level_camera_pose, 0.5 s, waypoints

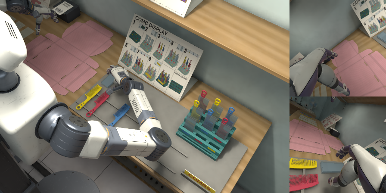R -112 1174 944, -30 89 34, -34 -43 84, 68, tips 15 5 125, 24 88 125, 7 89 126, -10 40 66, -21 39 60. L -425 977 1102, 0 100 0, -61 0 -79, 96, tips 15 12 123, 21 -106 124, 4 -106 125, -13 -107 122, -28 -104 102. Camera 1272, 4 81 58, 100 -4 0
R472794486470589534466457584068t500500500i500500500m500500500r500500500l500500500 L394744526500600500439500421096t500500500i500500500m500500500r500500500l500500500

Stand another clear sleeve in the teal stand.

R466803500496600503424495565069t499499500r500501498l501500499
